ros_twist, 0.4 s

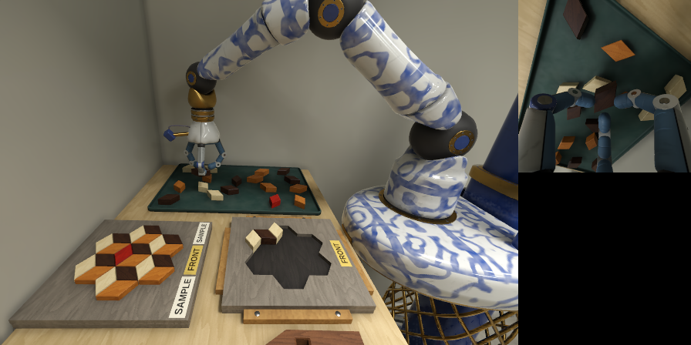R 587 -159 58, 1 -1 -100, 2 -100 1, 26, tips 0 -23 133, 19 12 133, -15 9 130. Base. Camera 462 467 338, -5 -91 -41, -100 3 5

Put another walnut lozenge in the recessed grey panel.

twist: {linear: {x: -0.191, y: 0.178, z: 0.000}, angular: {x: 0.01, y: 0.00, z: -0.38}}
gripper: {position: 0.012}
thumb: {thumb_x: 0.000, thumb_y: 0.000, thumb_z: 0.000}
index: {index_x: 0.000, index_y: -0.003, index_z: -0.002}
middle: {middle_x: 0.000, middle_y: 0.000, middle_z: 0.000}
cmd_vel: {linear: {x: 0.000, y: 0.000}, angular: {z: 0.000}}
